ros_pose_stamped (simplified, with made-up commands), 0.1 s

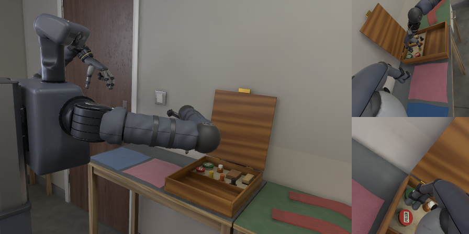R 616 -126 152, -2 9 -100, 99 16 0, 49, tips 15 15 124, 24 78 125, 6 79 125, -10 40 66, -22 39 60. L 330 221 421, -2 -7 -100, -66 75 -4, 96, tips 15 9 124, 23 -101 126, 6 -103 125, -10 -40 66, -21 -39 59. Base. Camera -266 -884 564, 69 69 -22, 71 -70 6
right_pose: {position: {x: 0.6158, y: -0.1255, z: 0.1523}, orientation: {x: -0.648, y: -0.761, z: -0.029, w: 0.035}}
right_gripper: {position: 0.0486}
right_thumb: {thumb_x: 0.0149, thumb_y: 0.0149, thumb_z: 0.1245}
right_index: {index_x: 0.0241, index_y: 0.0784, index_z: 0.1253}
right_middle: {middle_x: 0.0063, middle_y: 0.0787, middle_z: 0.1250}
right_ring: {ring_x: -0.0098, ring_y: 0.0401, ring_z: 0.0659}
right_little: {little_x: -0.0215, little_y: 0.0387, little_z: 0.0597}
left_pose: {position: {x: 0.3299, y: 0.2213, z: 0.4205}, orientation: {x: 0.353, y: -0.935, z: 0.028, w: 0.019}}
left_gripper: {position: 0.0957}
left_thumb: {thumb_x: 0.0153, thumb_y: 0.0086, thumb_z: 0.1240}
left_index: {index_x: 0.0233, index_y: -0.1011, index_z: 0.1258}
left_middle: {middle_x: 0.0059, middle_y: -0.1032, middle_z: 0.1252}
left_ring: {ring_x: -0.0100, ring_y: -0.0397, ring_z: 0.0659}
left_little: {little_x: -0.0214, little_y: -0.0394, little_z: 0.0594}
base: {forward: 0.0000, left: 0.0000, turn_left: 0.000}

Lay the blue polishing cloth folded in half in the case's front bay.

right_pose: {position: {x: 0.6018, y: -0.0895, z: 0.1519}, orientation: {x: -0.647, y: -0.761, z: -0.034, w: 0.040}}
right_gripper: {position: 0.0507}
right_thumb: {thumb_x: 0.0150, thumb_y: 0.0146, thumb_z: 0.1245}
right_index: {index_x: 0.0240, index_y: 0.0796, index_z: 0.1253}
right_middle: {middle_x: 0.0063, middle_y: 0.0797, middle_z: 0.1250}
right_ring: {ring_x: -0.0098, ring_y: 0.0401, ring_z: 0.0656}
right_little: {little_x: -0.0211, little_y: 0.0387, little_z: 0.0590}
left_pose: {position: {x: 0.3460, y: 0.2431, z: 0.3863}, orientation: {x: 0.414, y: -0.910, z: 0.029, w: 0.022}}
left_gripper: {position: 0.0913}
left_thumb: {thumb_x: 0.0153, thumb_y: 0.0060, thumb_z: 0.1247}
left_index: {index_x: 0.0233, index_y: -0.1011, index_z: 0.1248}
left_middle: {middle_x: 0.0059, middle_y: -0.1009, middle_z: 0.1252}
left_ring: {ring_x: -0.0101, ring_y: -0.0397, ring_z: 0.0657}
left_little: {little_x: -0.0208, little_y: -0.0387, little_z: 0.0599}
base: {forward: 0.0000, left: 0.0000, turn_left: -0.001}
